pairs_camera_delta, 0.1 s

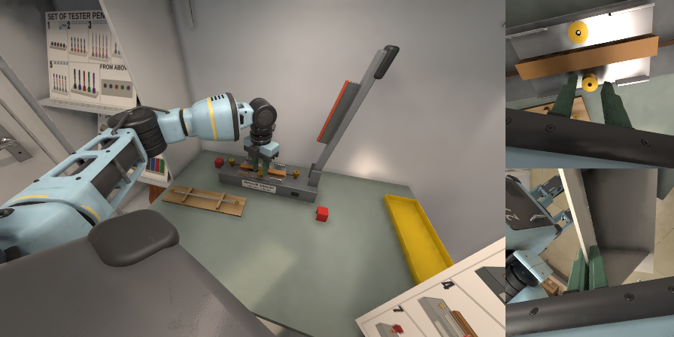R 398 203 70, -47 78 42, 82 21 53, 3. L 27 6 611, 1 78 63, 75 41 -52, 33. Base. Head 37 39. Camera 483, 0 -78 -63

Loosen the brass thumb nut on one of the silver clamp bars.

R: position x=+0 y=-1 z=-1 rotation rx=-0.1 ry=-0.2 rz=+0.2 grip=-2 | L: position x=+0 y=+4 z=+3 rotation rx=+0.0 ry=+0.3 rz=-0.3 | base forward=+0 left=+0 turn_left=+0.0 | head pan=-0.1 tilt=+0.0
